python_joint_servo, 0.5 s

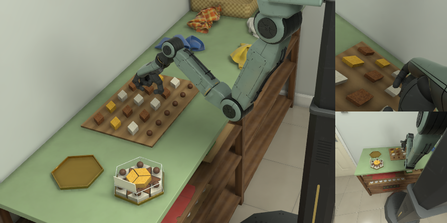R joints 17 16 107 8 -87 -11, 640 -123 894, 0 1 -100, 100 -7 0, 29, tips 22 23 129, 22 90 131, 8 52 89, -13 48 80. Torso joints 635. Base. Camera -228 1336 1996, 39 -72 -58, -90 -42 -8
arm.servo_j([0.301, 0.282, 1.864, 0.144, -1.515, -0.193])
arm.gripper.move(0.029)
arm.move_thumb(0.022, 0.023, 0.129)
arm.move_index(0.022, 0.090, 0.131)
arm.move_middle(0.008, 0.052, 0.089)
arm.move_ring(-0.013, 0.048, 0.080)
torso.move(0.635)
base.move(0.000, 0.000, 0.000)

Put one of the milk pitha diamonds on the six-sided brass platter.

arm.servo_j([0.397, 0.327, 1.783, 0.191, -1.494, -0.270])
arm.move_middle(0.008, 0.052, 0.090)
arm.move_ring(-0.014, 0.048, 0.080)
